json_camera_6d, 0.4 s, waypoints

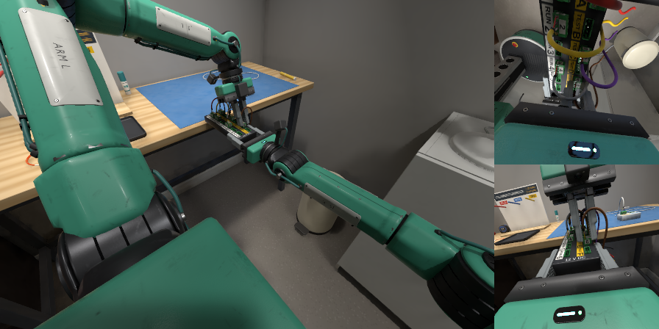R -21 -101 635, -65 -51 56, 76 -43 49, 70. L -13 -140 636, 24 88 41, 76 -44 49, 14. Camera 1210, 0 -75 -66
{"right": {"position": [-0.021, -0.101, 0.635], "rotation": [0.014, -0.742, -0.670, 0.756, -0.431, 0.492], "gripper": 0.070}, "left": {"position": [-0.013, -0.140, 0.636], "rotation": [-0.607, -0.198, 0.770, 0.758, -0.435, 0.486], "gripper": 0.014}}

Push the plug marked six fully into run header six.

{"right": {"position": [-0.021, -0.102, 0.635], "rotation": [0.016, -0.740, -0.673, 0.757, -0.430, 0.491], "gripper": 0.060}, "left": {"position": [-0.013, -0.155, 0.622], "rotation": [-0.607, -0.198, 0.770, 0.758, -0.435, 0.486], "gripper": 0.000}}
